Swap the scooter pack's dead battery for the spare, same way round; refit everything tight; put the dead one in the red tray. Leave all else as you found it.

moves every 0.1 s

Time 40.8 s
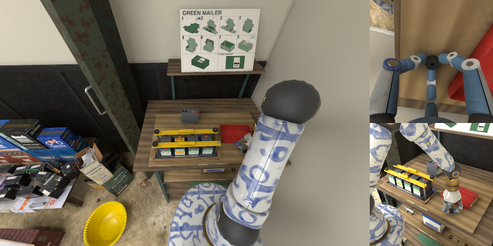C548 R588672349500600500521500598025t500481646i518512646m482510646e555550304

Rt500498500i502501500m498501500
Rt500497500i503501500m497502500
Rt500496500m497502500
Rt500496500
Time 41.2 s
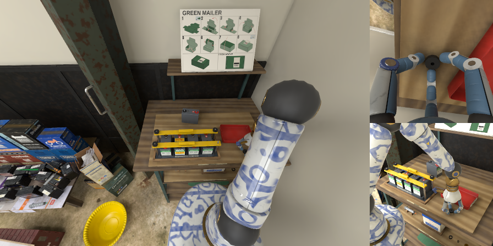C548 R588672349500600500521500598031t500478646i521513646m479512646e555550304

Ri501500500m498501500
Rt500498500
R500499500i501500500
R500497500
R500491500
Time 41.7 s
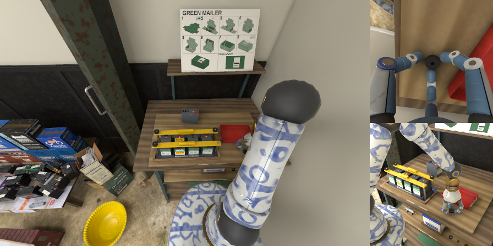C548 R588672349500600500521500598035t500475646i522513646m478513646e555549304

R498483500500504500500
R493473503500519500500
R486466506500536500500
R478467509500549500500
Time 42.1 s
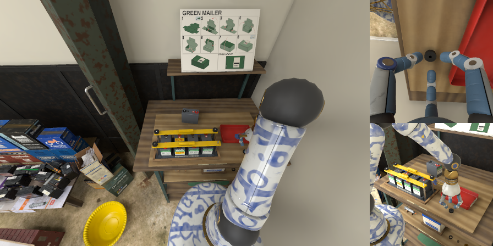C548 R585661350500600501546500589035t500474646i522513646m478513646e550546299

R473471510499555500500
R472474511499556500500
R471474512499557500500
R471475512500557500500
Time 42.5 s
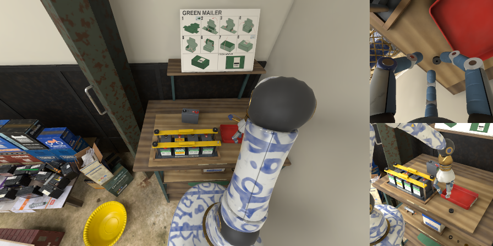C548 R574651353500600500592500539035t500474646i522513646m478513646e541542294

R471474512500557499500
R470475512500557499500
R469476512500557500500
R468481513500558500500
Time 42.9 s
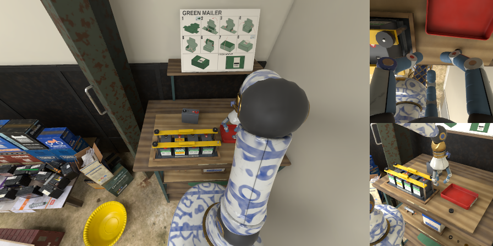C548 R560639359501600500586500449035t500474646i522513646m478513646e535541290

R466485514500557500500
R463492515500551500500
R464498514500543500500
R474504511500526500500
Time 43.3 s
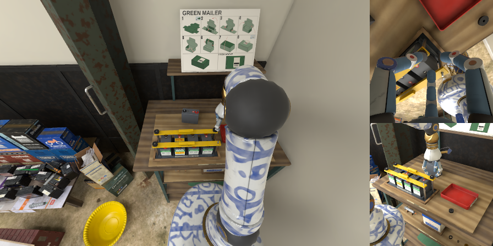C548 R545635365501600500530500405035t500474646i522513646m478513646e528542291

R486507506500510501500
R495506502500502501500
hold
hold
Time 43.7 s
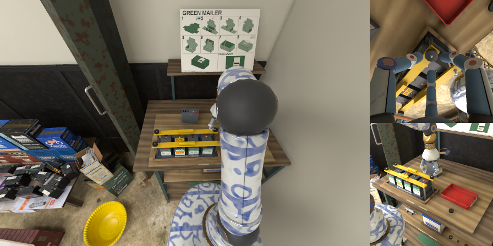C548 R541637366500600500521500402035t500474646i522513646m478513646e526543293

hold
R501507500
R501513500
R500515500
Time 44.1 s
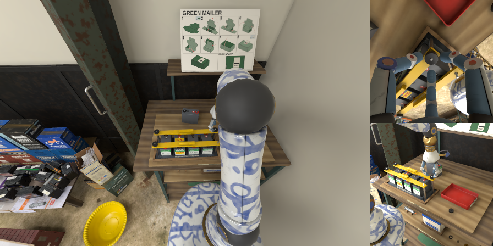C548 R541641366500600500521500402035t500474646i522513646m478513646e526543294

R500513500
R500508500
R500504500
R500502500
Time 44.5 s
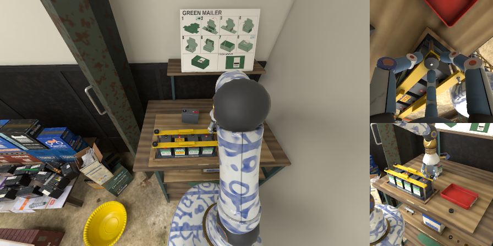C548 R541644366500600500521500402035t500474646i522513646m478513646e525544295

hold
hold
hold
R500500500500499500500t500503500i497498500m504498500
R500500500500498500500
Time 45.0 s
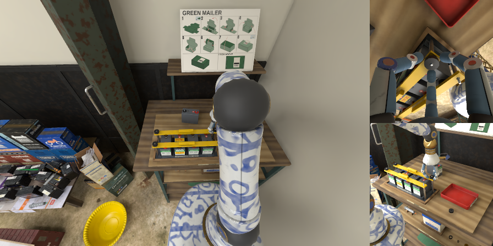C548 R541644366500600500522500402034t500475646i522513646m478513646e525544296

R500500500500497500500t500503501i497498500m504498500
R500499500500492500500t500503501i497498500m504497500
R500499500500472500500t500504500i497498500m504498500
R501500500500452500500t500504500i497498500m500500499
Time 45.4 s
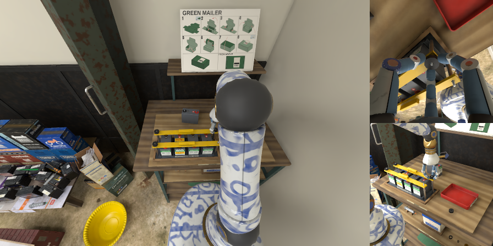C548 R541644366500600500548500412025t500480647i518511647m481510647e526544295

R501500500500441500500t500503498i497498498m505498497
R500500500500439501500t500507496i491494495m512494494
R500500499500439501500t500512494i486491492m518491491
R500499499500439501500t500512494i486492492m518490491
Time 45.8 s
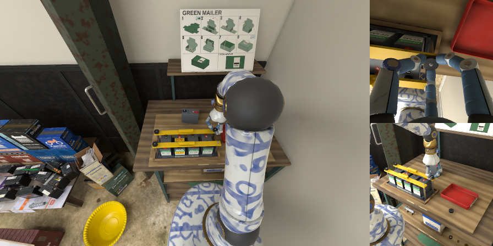C548 R541644366500600500598500481021t500481646i516508645m483509646e530543295

R500499500500438500500
R501499500500438500500i486494493m516491492
R501499500500438501500
R501499500500438501500m516491491
